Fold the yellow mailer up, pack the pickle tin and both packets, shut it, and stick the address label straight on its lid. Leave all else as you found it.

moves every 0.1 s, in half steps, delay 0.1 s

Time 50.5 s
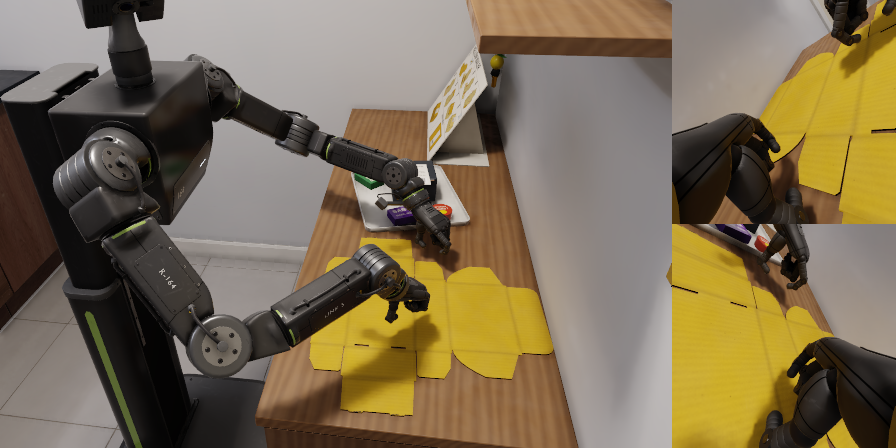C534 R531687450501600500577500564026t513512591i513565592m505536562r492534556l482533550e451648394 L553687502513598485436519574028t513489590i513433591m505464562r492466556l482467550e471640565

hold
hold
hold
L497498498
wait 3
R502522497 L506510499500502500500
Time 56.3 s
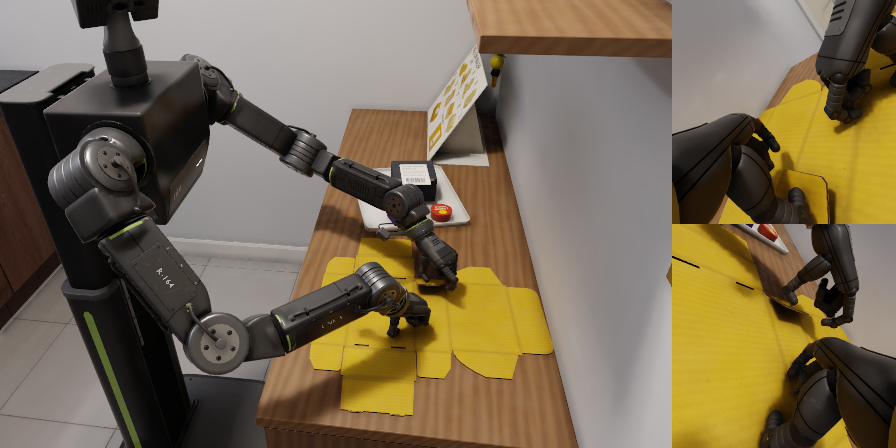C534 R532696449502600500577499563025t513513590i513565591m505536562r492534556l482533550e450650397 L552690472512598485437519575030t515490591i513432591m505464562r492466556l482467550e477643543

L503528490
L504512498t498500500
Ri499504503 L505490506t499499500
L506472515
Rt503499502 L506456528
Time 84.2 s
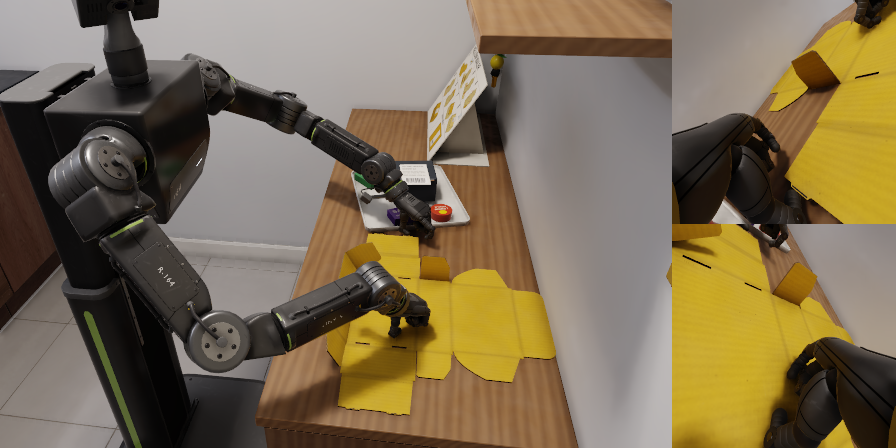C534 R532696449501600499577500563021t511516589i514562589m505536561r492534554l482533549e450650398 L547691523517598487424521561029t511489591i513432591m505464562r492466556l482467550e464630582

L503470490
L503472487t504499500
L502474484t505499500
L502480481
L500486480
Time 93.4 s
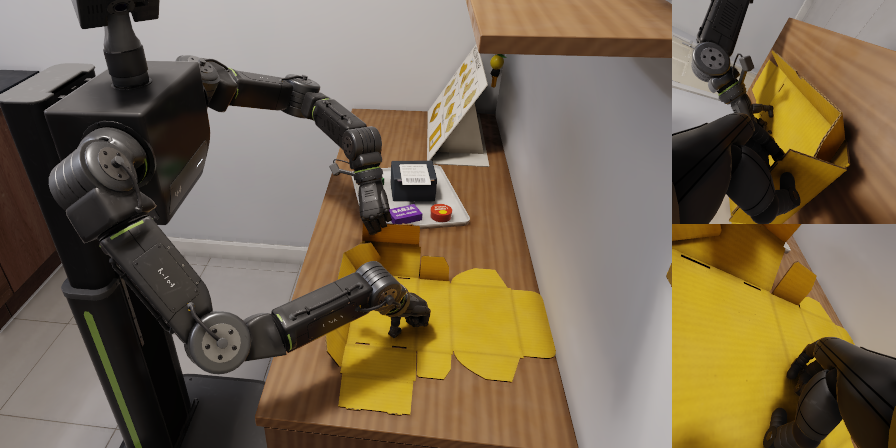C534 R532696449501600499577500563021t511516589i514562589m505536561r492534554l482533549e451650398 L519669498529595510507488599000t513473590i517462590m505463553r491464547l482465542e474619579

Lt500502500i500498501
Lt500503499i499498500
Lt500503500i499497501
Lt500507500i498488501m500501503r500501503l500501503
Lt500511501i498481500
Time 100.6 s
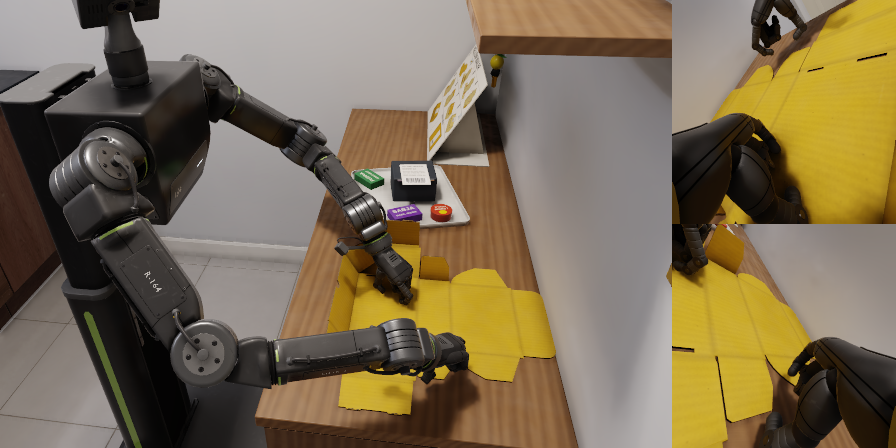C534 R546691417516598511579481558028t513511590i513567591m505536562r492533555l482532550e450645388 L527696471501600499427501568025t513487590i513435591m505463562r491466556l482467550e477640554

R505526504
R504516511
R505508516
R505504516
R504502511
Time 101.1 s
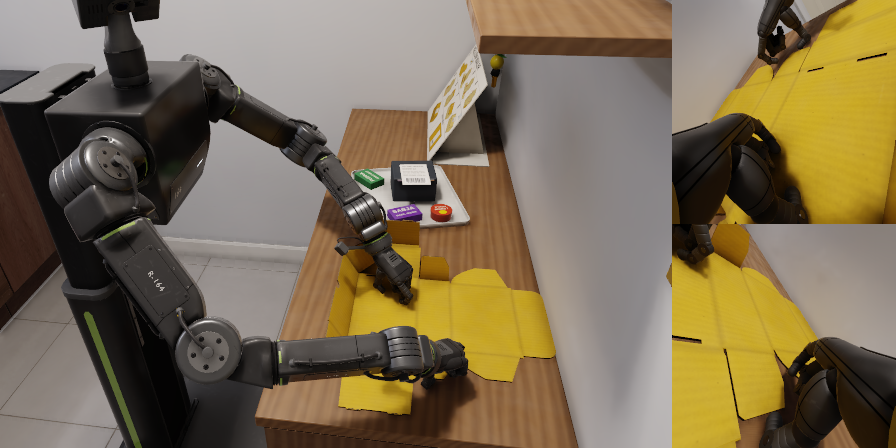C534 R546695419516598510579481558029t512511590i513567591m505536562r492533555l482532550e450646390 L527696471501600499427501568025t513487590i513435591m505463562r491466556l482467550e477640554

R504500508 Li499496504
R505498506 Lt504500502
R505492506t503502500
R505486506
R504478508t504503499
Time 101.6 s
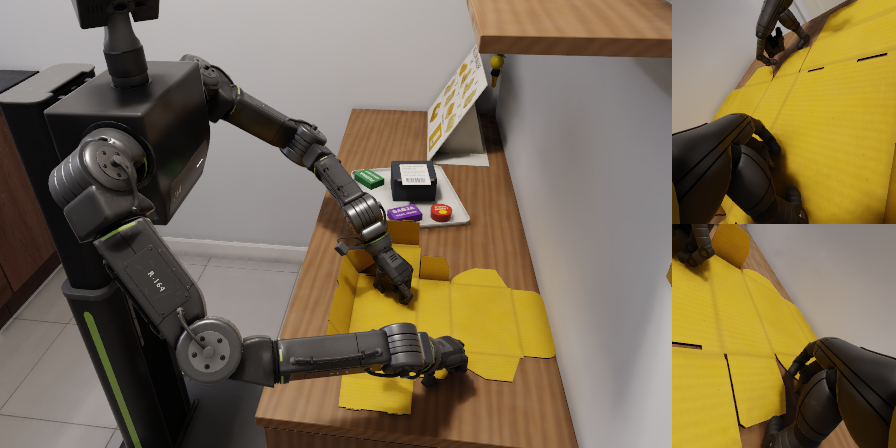C534 R546694420516598510579481558030t510509591i513567591m505536562r492533555l482532550e451646390 L527696471501600499427501568025t513487590i513435591m505463562r491466556l482467550e477640554

R504474511
R505470516t505503498
R506466522 Li499495503
R507464531t506504498 L496532502
R508464539
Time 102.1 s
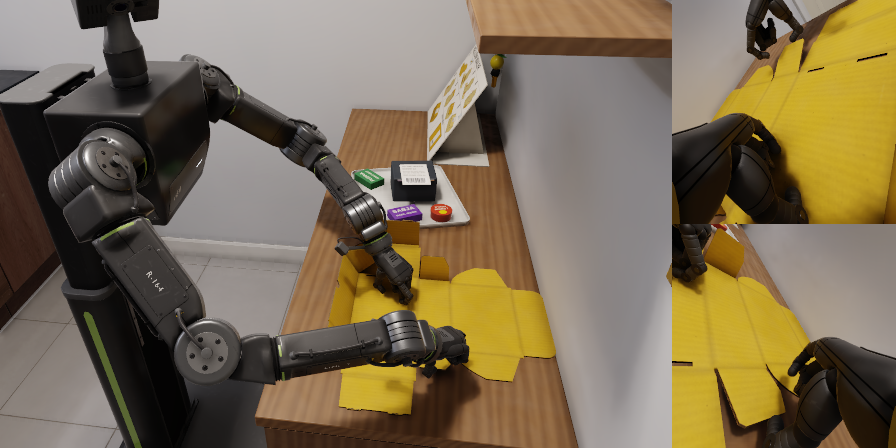C534 R547688421516598510579481558029t511510591i513567591m505536562r492533555l482532550e451644388 L527696471501600500427501568025t513487590i513435591m505463562r491466556l482467550e477640554

R509470550
R512478560t506502499 Li499495504
R513490565
R513504568
R511520564t503498500
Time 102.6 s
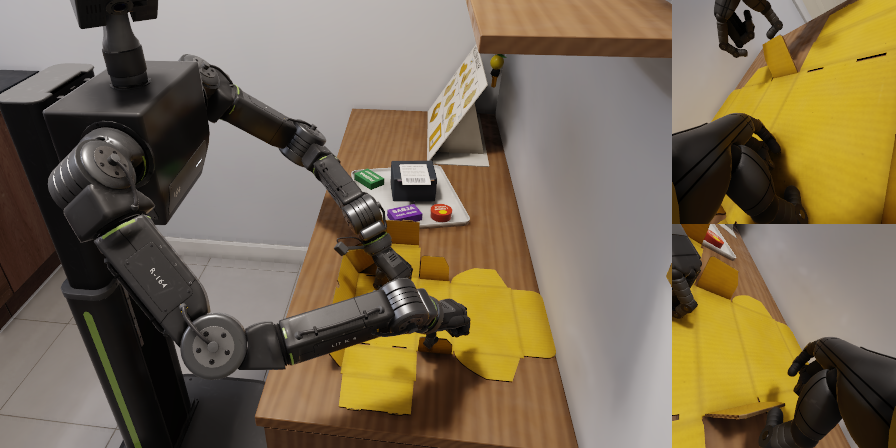C534 R548680432516598510579481558024t516515589i513567591m505536562r492533555l482532550e454644392 L527696472501600499427502568025t513487590i513434591m505463562r491466556l482467550e476640554

R511532561t501496501
R510540553t499494501
R510538549t498495501
R508540542t498496500
R507544533t498497500
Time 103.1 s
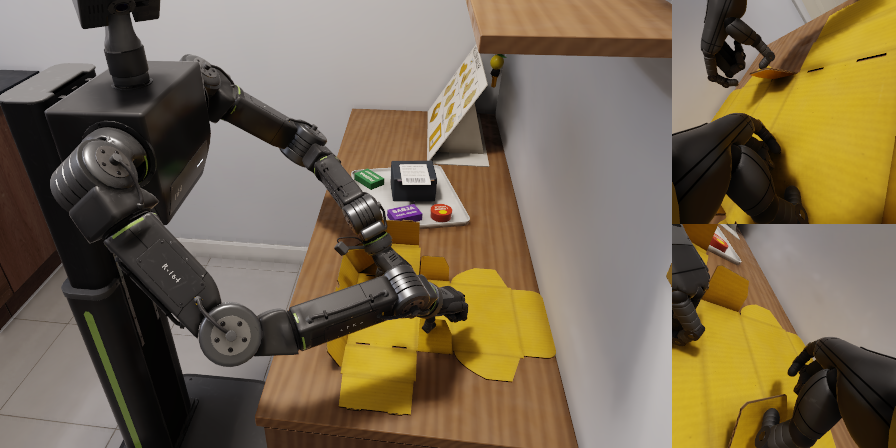C534 R550686444516598511579481558028t516511590i513567591m505536562r492533555l482532550e457646400 L527696471501600499427501568025t513487590i513434591m505463562r491466556l482467550e476640554

R506542522t498498500
R503538515500498500500t498499500 Lt505501502i499495504
R500528510495486496500t498500499
R497514508488472493500
R494490501483462489500t499501499 Lt504501502
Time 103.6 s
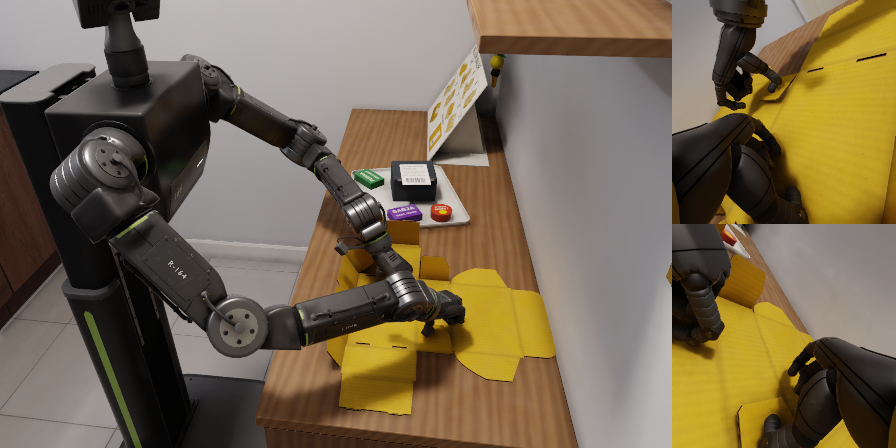C534 R550693448517598510576481562030t513509591i513567591m505536562r492533555l482532550e458647403 L527696472501600499427502568025t513487590i513434591m505463562r491466556l482467550e477640554

R492470491480458490500
R490456480480456490500
R486456469480454490500 Li499494504
R486464456482454491500
R485474448482456491500t501500500
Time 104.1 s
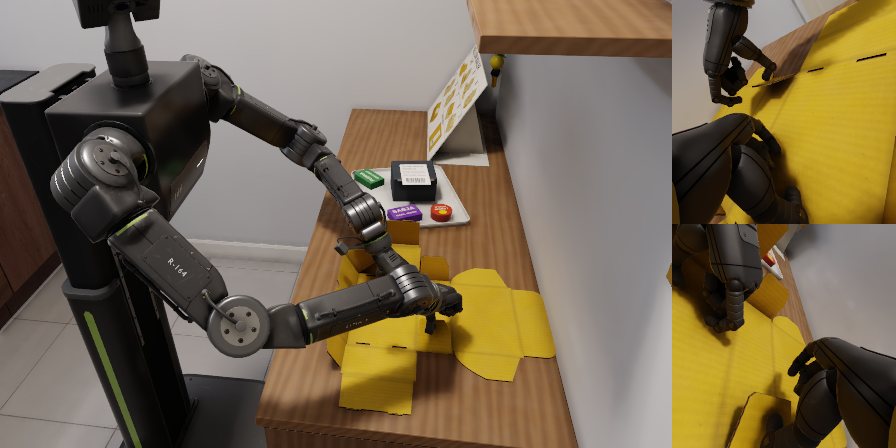C534 R548686445523597501552486584029t512511590i513567591m505536562r492533555l482532550e459642397 L527696471501600499427501568025t513487590i513434591m505463562r491466556l482467550e477640554

R485486448482456491500
R487496452480456490500
R494504452482462491500
R504508455485468493500
R509506466491480498500 Lt504502503
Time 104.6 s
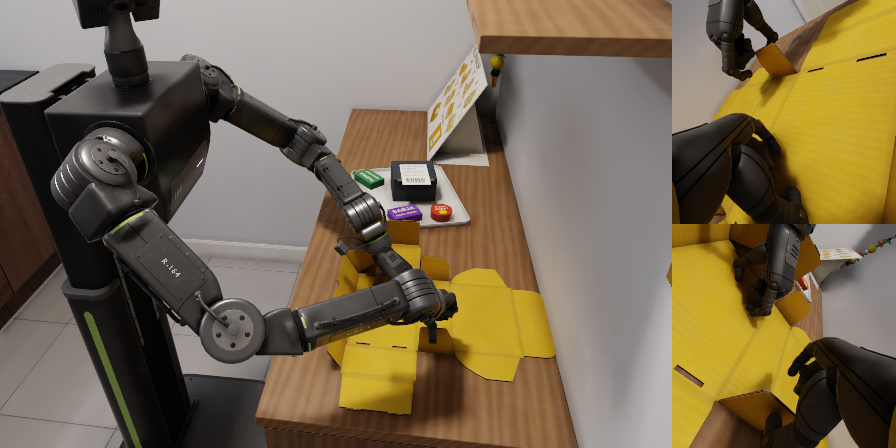C534 R545684435531595496523496597029t513511591i513567591m505536562r492533555l482532550e459638392 L527696471501600499427502568025t513487590i513434591m505463562r491466556l482467550e476640554

hold
hold
hold
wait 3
R504506498
R505506496
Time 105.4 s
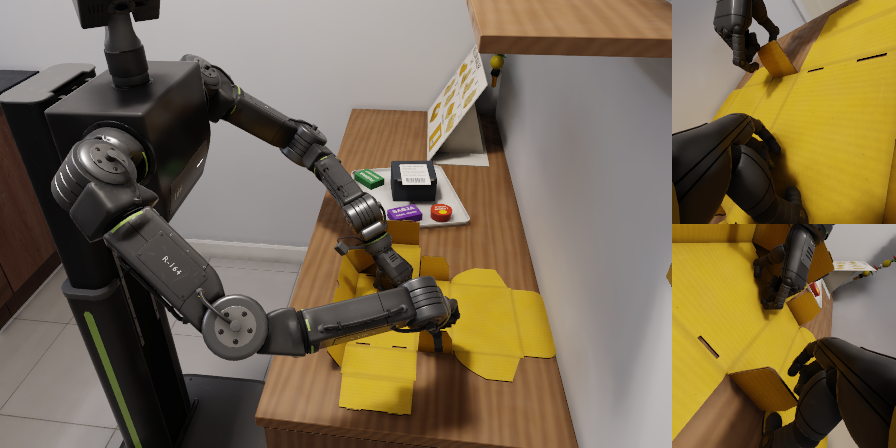C534 R546684431531595496517499599029t513511591i513567591m505536562r492533555l482532550e460637392 L527696471501600499427501568025t513487590i513435591m505463562r491466556l482467550e477640554

Li498493504
hold
R501502498
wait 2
Rt500505500i500495500
hold
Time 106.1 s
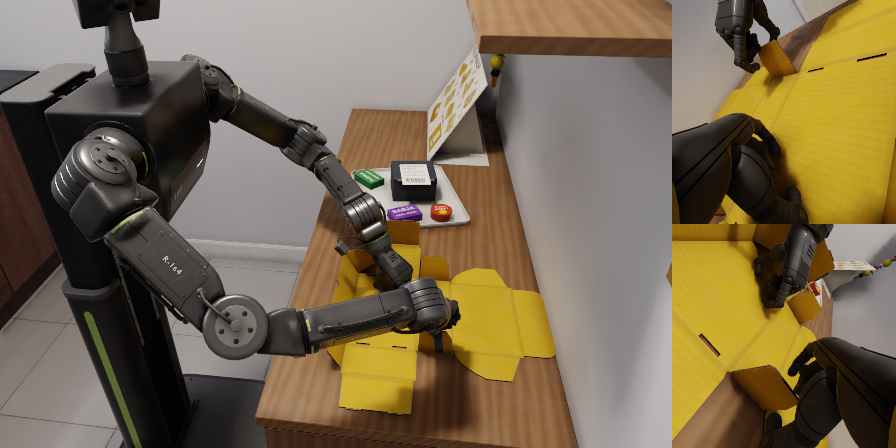C534 R546684431531595496517499599027t513511591i513567591m505536562r492533555l482532550e460637392 L527696471501600499427501568025t513487590i513435591m505463562r491466556l482467550e477640554

Ri501495500
Rt501503500i501495500
Ri501495500 Li498492504
Ri500495500
Rt500502500i500495500
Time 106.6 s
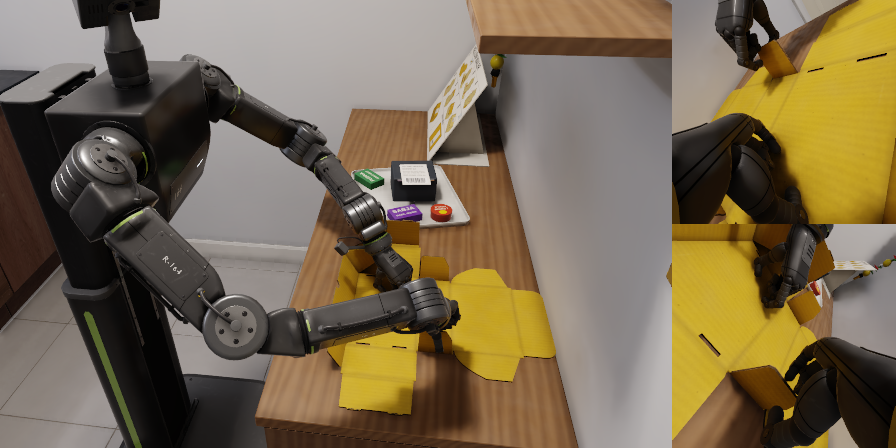C534 R546684431531595496517499599018t514517591i514558591m505536562r492533555l482532550e460637392 L527696471501600499427501568025t513487590i513434591m505463562r491466556l482467550e477640554

Rt500504500i500495500
Rt500504500i500495500
Rt501504500i501495500
Rt501504500i501495500
Rt501504500i501495500
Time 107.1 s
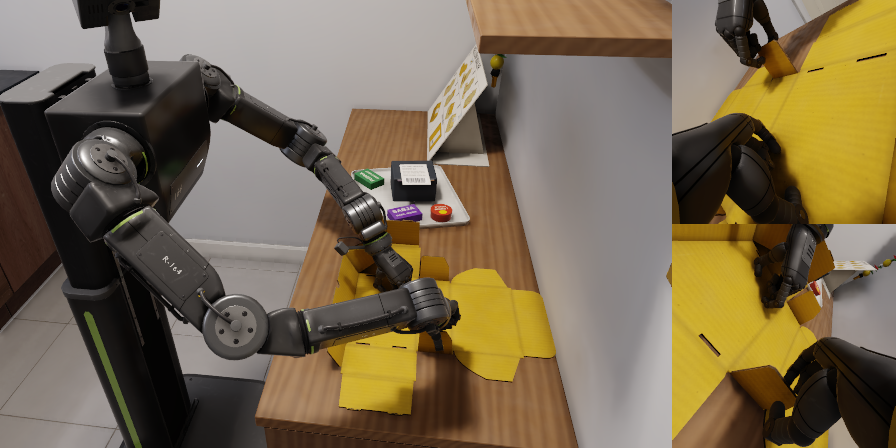C534 R546684431531595496517499599009t514522591i515551592m505536562r492533555l482532550e460637392 L527696471501600499427501568025t513487590i513434591m505463562r491466556l482467550e477640554

Rt500504500i500495500
Rt500504500i500495500
Rt500504500i500495500
Rt500504500i501495500
Rt500504500 Li498491504
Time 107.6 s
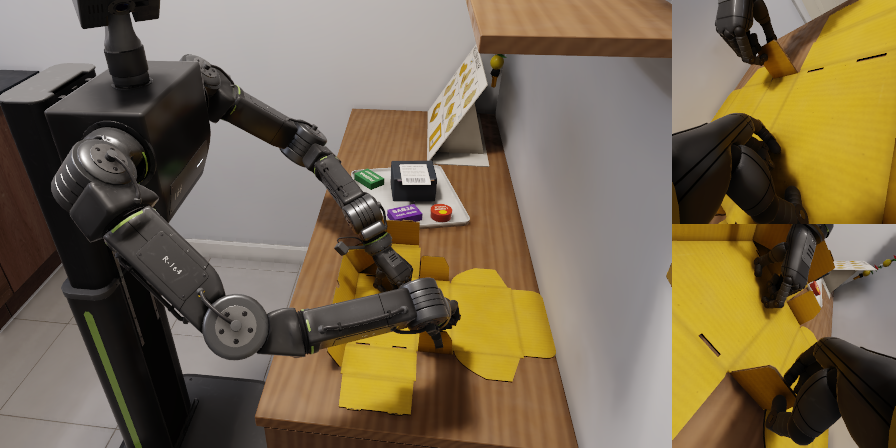C534 R546684431531595496517499599000t515528591i516544592m505536562r492533555l482532550e460637392 L527696471501600499427501568025t513487590i513434591m505463562r491466556l482467550e477640554

Rt500504500
R500500503496500499500t500500499i500499499
R498498509490500500500t501504497i501495496m500500499r500501499l500501499
R496496512484500501500t501509494i502491493m500500497r500500498l500500498
R492494514483502499500t501512493i502489492r500500497
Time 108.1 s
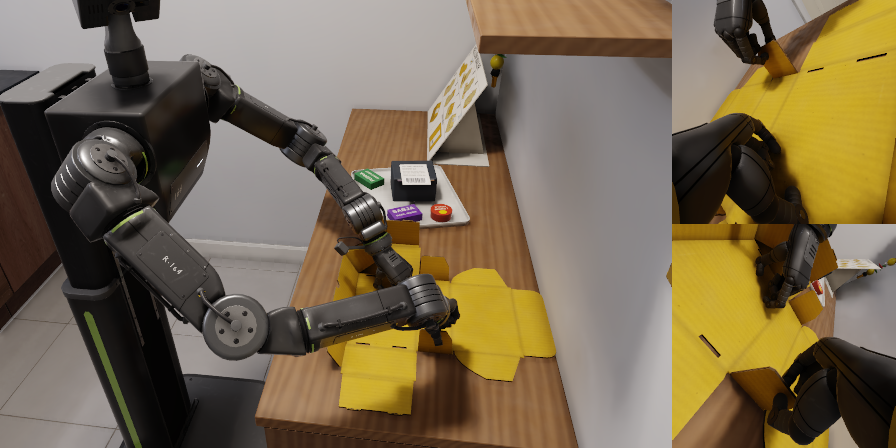C534 R546684432531595491517503598000t515530590i517542591m505536561r492534555l482533549e461637392 L527696471501600499427501568025t513487590i513434591m505463562r491466556l482467550e477640554

R489494511481504498500t501511494i502490493m500500497l501500498
R485492513480506497500t501512494i502489493m500500497r500500498l501500498
R481492515475510496500r500500498
R478494518472516496500t502511494m500500497r500500498l500500498
R475496519471522495500i502488492r500500498l500500498e500498497
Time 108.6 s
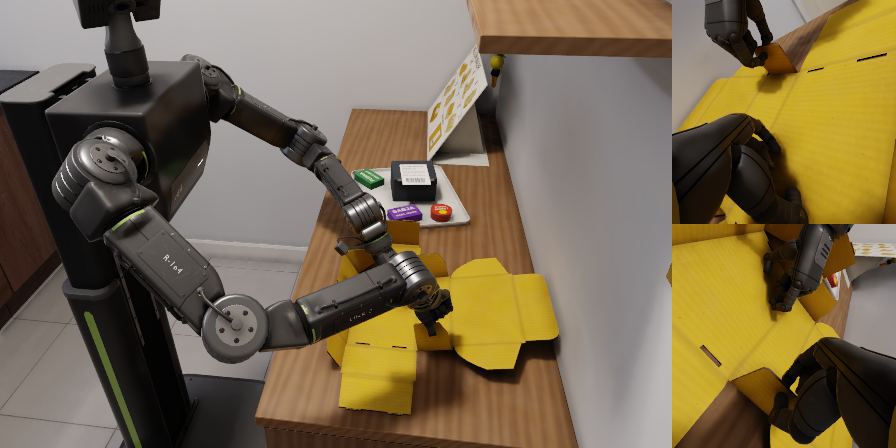C534 R543682435533591474523519596000t514531590i516542592m505537557r492533551l483533547e460637391 L527696471501600499427501568025t513487590i513435591m505463562r491466556l482467550e477640554

R474498520472526494500
R471500521475532493500i502488491m500500498r500500498l500500498
R470504522479536491500 Li498490503
R474506520483536489500
R479506517489532489500m500501499r499501499l500501499
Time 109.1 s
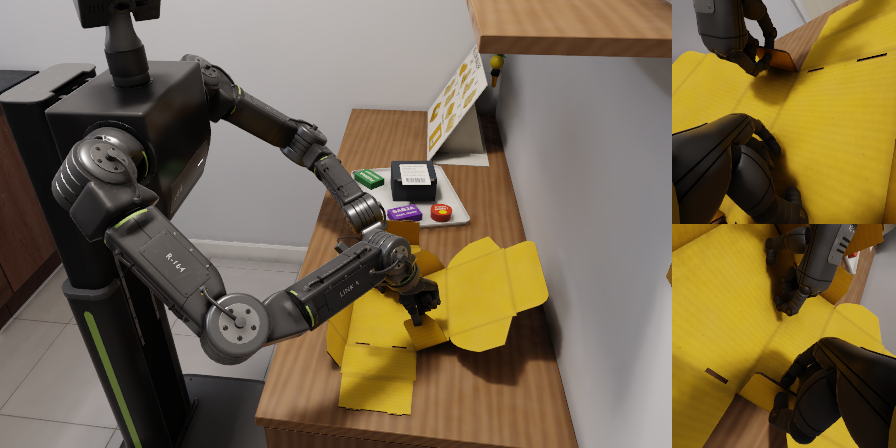C534 R537682438529583452544533583000t514531590i516542592m505537554r492533549l482533544e459639392 L527696471501600499427501568025t513487590i513434591m505463562r491466556l482467550e477640554

R485508513493530489500
R486508512496528492500
R483508509502524491500 Li498490504
R475510509510520487500m500500499r500501499l500501499
R472512506516516482500
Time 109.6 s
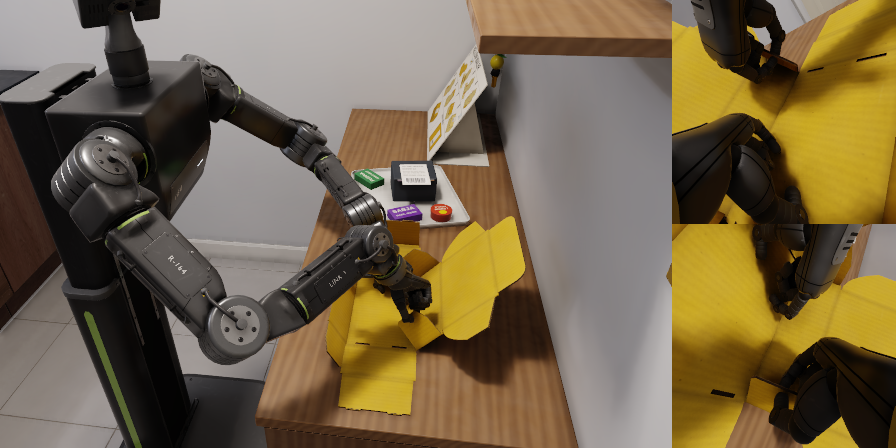C534 R534683440526580446562530573000t514531590i516542592m505538553r491534548l482534543e457642394 L527696471501600499427501568025t513487590i513434591m505463562r491466556l482467550e477640554

R471514505520514480500
R473514502522510482500
R475516503522508482500
R478518503521506483500
R482518504519504485500
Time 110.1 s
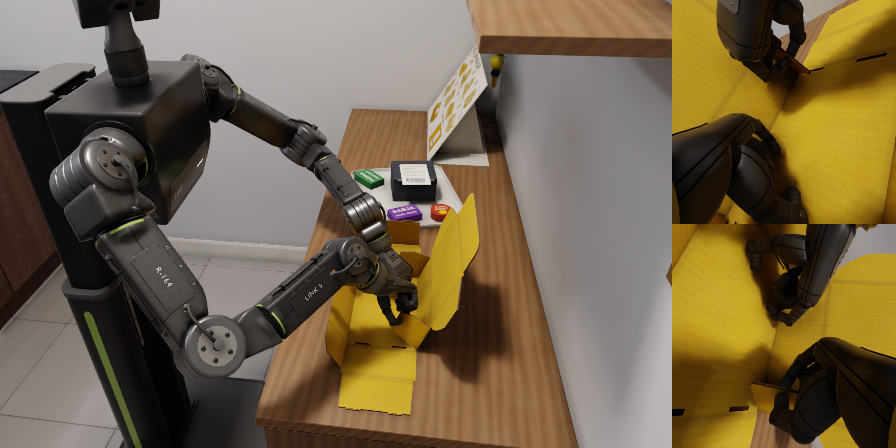C534 R529685441534583456570509571000t514531590i516542592m505538552r492535547l482535543e448648390 L527696471501600499427501568025t513487590i513434591m505463562r491466556l482467550e477640554

R485518503517502488500
R489516501513500490500 Lt504502504
R492512501508500493500
hold
L499532502
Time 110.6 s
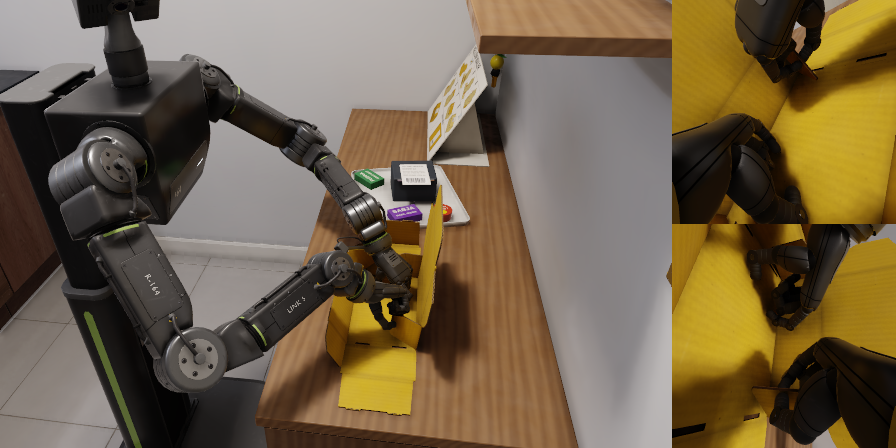C534 R527687442540584462571498570000t513531590i516542592m505538552r492535547l482535543e442650388 L527696471501600499427501568025t513487591i513434591m505463562r491466556l482467550e477640554

Lt504503503
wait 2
R500510500t505517489i504484485m500500502r500501500
R500514500t506521485i505480480
R500518500t506522485m500500501
R501520498t506523484i506479479
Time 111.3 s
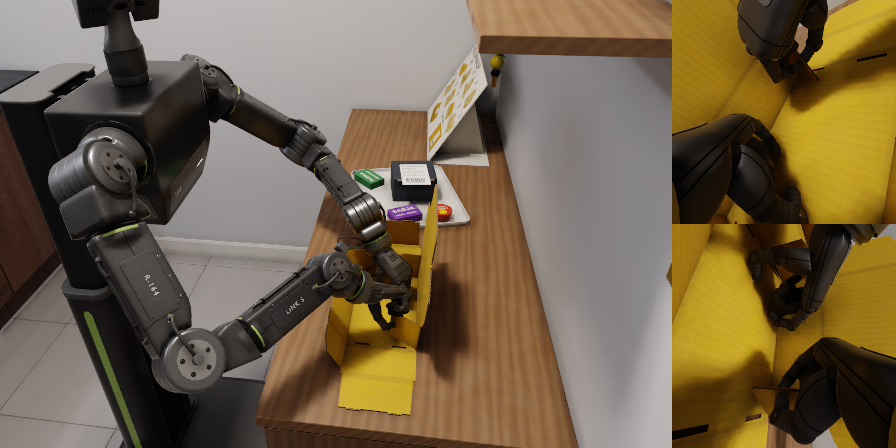C534 R526688442540583462571498570000t513531590i516542592m505538551r492536547l482535543e442651388 L527696471501600499427501568025t513487590i513434591m505463562r491466556l482467550e477640554

hold
R504518498
R505520496
R505520496 Lt504504504
R504520495
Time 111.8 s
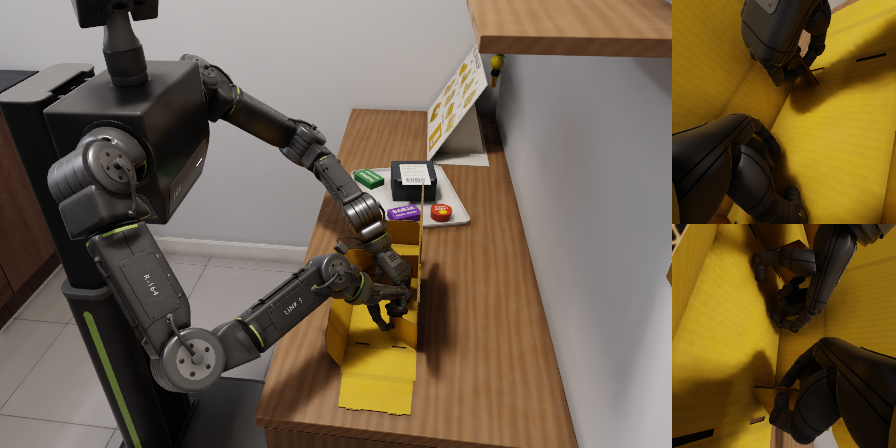C534 R526688442541583462571497570000t514531591i516542592m505538551r492536547l482535543e441651389 L527696472501600499427502568025t513486591i513434591m505463562r491466556l482467550e477640554

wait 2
R504522495 L499514502t504511505i499484504
R504524495 L499494502t504512504
L500464500t504514504i499483503
L502436501t502512502i499489501
L502402501498498499500t498497499i500507501r500500499
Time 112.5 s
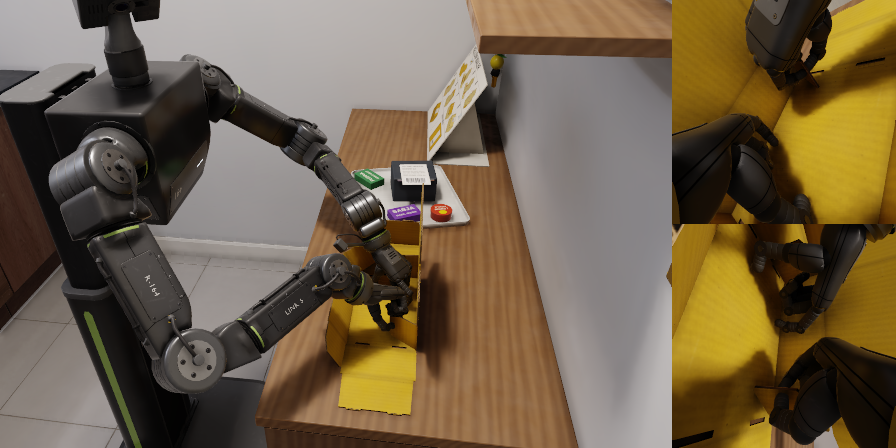C534 R526689442540584463571497570000t514530590i516542591m505538550r492536547l482535543e441651389 L526691472500600500427500568045t516498595i512417595m505463562r491466556l482467550e477639555

L496386505498498499500t497487498i501518500m500500498r500500498l500500498
R501520493 L487378510493492499500t497494498i501510498m499500500r500499500l500501500
L479378517488488499500t499496500i501506500m500500499r500500499l500500499e505462542
L476382532482484497500t499503499i500498498m500500501r500500501l500500501e493464555
L473394548481482495500i500499498e481466567
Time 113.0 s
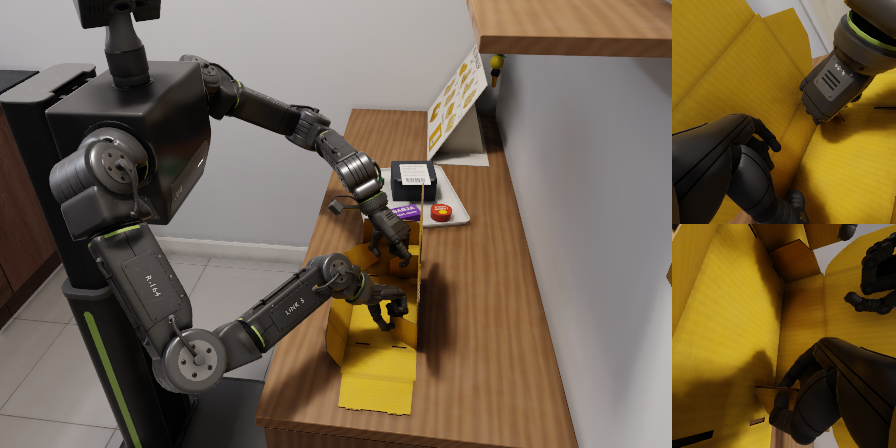C534 R526689442540584463571497570000t514530590i516542591m505538551r492536547l482535543e441651389 L524666474503600494423506563031t513490594i513430595m505463562r492466555l482467549e479631562

L477424576479480494500t500502498
L483456601479480494500
L491488619481480495500
L495506628482482497500
L498514627484482495500
